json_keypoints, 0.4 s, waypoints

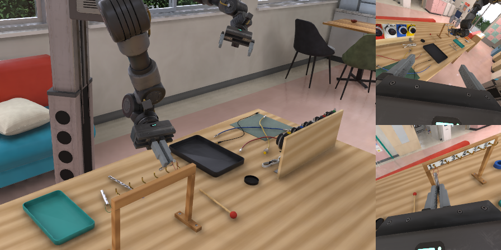R 374 -617 153, 53 -75 -39, -81 -58 0, 8. L 540 84 293, -10 -94 -33, -98 4 18, 110. Camera 481 -1508 678, -6 90 -42, 99 10 7
{"right": {"points": [309.4, -527.2, 199.1, 384.8, -609.3, 152.5, 362.3, -625.3, 152.6]}, "left": {"points": [552.0, 196.2, 333.5, 476.5, 86.1, 305.3, 604.3, 81.3, 281.6]}}

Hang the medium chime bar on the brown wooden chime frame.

{"right": {"points": [305.6, -542.8, 132.1, 388.2, -629.3, 118.2, 372.7, -641.9, 118.3]}, "left": {"points": [550.1, 194.8, 334.6, 474.5, 84.8, 306.2, 602.3, 79.9, 282.7]}}
